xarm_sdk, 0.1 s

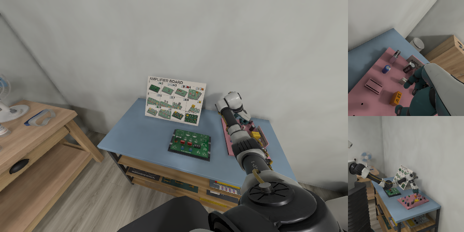R 378 -675 67, 0 0 -100, -56 -83 0, 23, tips 15 20 124, 15 73 126, 6 43 74, -10 40 66, -21 39 60. Base. Head -26 41. Camera 85 -43 636, 65 -32 -69, -44 -90 1
arm.set_servo_cartesian([377.9, -675.1, 66.8, -179.9, 0.1, -33.8])
arm.set_gripper_position(204)
arm.move_thumb(14.9, 20.1, 124.4)
arm.move_index(15.4, 73.1, 125.6)
arm.move_middle(6.1, 43.2, 73.8)
arm.move_ring(-9.6, 40.2, 66.0)
arm.move_little(-20.9, 39.4, 59.5)
base.move(0.0, 0.0, 0.0)
head.move(-25.8, 41.3)

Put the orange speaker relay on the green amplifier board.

arm.set_servo_cartesian([377.1, -676.9, 66.0, -180.2, -0.1, -33.7])
arm.set_gripper_position(205)
arm.move_thumb(15.0, 19.9, 124.3)
arm.move_index(15.4, 73.5, 125.5)
arm.move_middle(5.8, 43.5, 73.7)
arm.move_ring(-9.7, 40.1, 65.9)
arm.move_little(-20.7, 39.4, 59.6)
base.move(0.1, 0.1, 0.0)
head.move(-25.6, 41.3)
